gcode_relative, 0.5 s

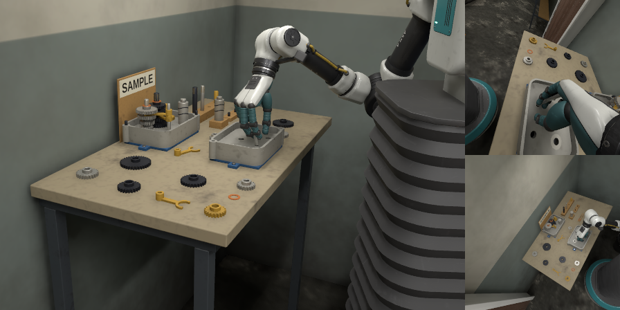R 389 -231 866, -20 1 -98, 68 72 -13, 17, tips 15 31 125, 24 63 125, 6 63 125, -10 40 66, -21 39 60. Base. Camera 461 963 1261, 0 -93 -36, -100 -1 4

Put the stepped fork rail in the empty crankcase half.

G91 G1 X0.5 Y-0.2 Z-2.9 A-0.2 B1.4 C-0.1 S14.7
